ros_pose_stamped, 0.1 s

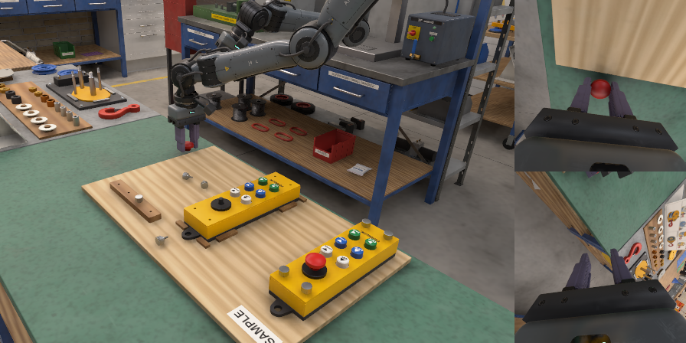R 489 -117 184, 52 15 -84, 77 35 53, 38. L 534 77 27, 1 0 -100, 67 74 0, 34. Base. Camera 239 1216 565, 7 -88 -47, -99 -10 5
right_pose: {position: {x: 0.4888, y: -0.1174, z: 0.1837}, orientation: {x: 0.531, y: 0.800, z: 0.214, w: 0.180}}
right_gripper: {position: 0.0378}
left_pose: {position: {x: 0.5341, y: 0.0774, z: 0.0271}, orientation: {x: 0.358, y: 0.934, z: 0.001, w: 0.004}}
left_gripper: {position: 0.0342}
base: {forward: 0.0000, left: 0.0000, turn_left: 0.000}

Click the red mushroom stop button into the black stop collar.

right_pose: {position: {x: 0.4888, y: -0.1171, z: 0.1833}, orientation: {x: 0.531, y: 0.800, z: 0.214, w: 0.180}}
left_pose: {position: {x: 0.5257, y: 0.0973, z: 0.0481}, orientation: {x: 0.358, y: 0.934, z: 0.001, w: 0.003}}
left_gripper: {position: 0.0243}
